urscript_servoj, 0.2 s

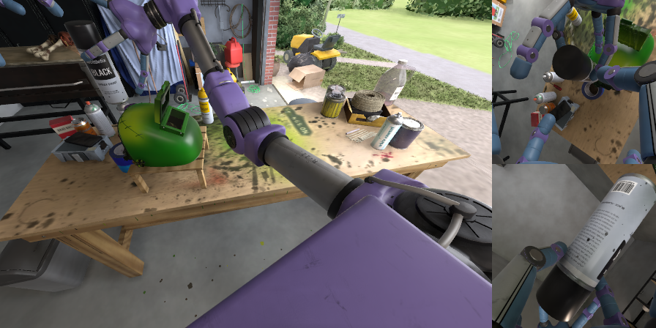R joints 76 -2 52 94 -107 -101, 823 1 479, 30 88 -36, -94 34 5, 60, tips 0 -28 186, 140 0 161, 2 52 188, -141 0 160. L joints 99 -6 42 83 -145 122, 777 76 579, 38 -43 -82, -74 -67 0, 92, tips 0 56 179, 146 0 157, 0 -56 179, -143 0 160. Camera 88 -42 630, 59 -37 -72, -53 -85 0
servoj([1.3185, -0.0365, 0.9154, 1.6453, -1.8599, -1.7618]) # right
rq_move(177) # right
set_thumb([0.000, -0.028, 0.186]) # right
set_index([0.140, 0.000, 0.161]) # right
set_middle([0.002, 0.052, 0.188]) # right
set_ring([-0.141, 0.000, 0.160]) # right
servoj([1.7345, -0.1001, 0.7270, 1.4549, -2.5353, 2.1246]) # left
rq_move(135) # left
set_thumb([0.000, 0.056, 0.179]) # left
set_index([0.146, 0.000, 0.157]) # left
set_middle([0.000, -0.056, 0.179]) # left
set_ring([-0.143, 0.000, 0.160]) # left

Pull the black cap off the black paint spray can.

servoj([1.2762, -0.0854, 1.0063, 1.6161, -1.8684, -1.7023]) # right
rq_move(196) # right
set_thumb([0.000, -0.016, 0.182]) # right
set_middle([-0.001, 0.033, 0.184]) # right
servoj([1.7333, -0.1002, 0.7296, 1.4559, -2.5364, 2.1260]) # left
set_middle([0.000, -0.056, 0.178]) # left
set_ring([-0.146, 0.000, 0.157]) # left
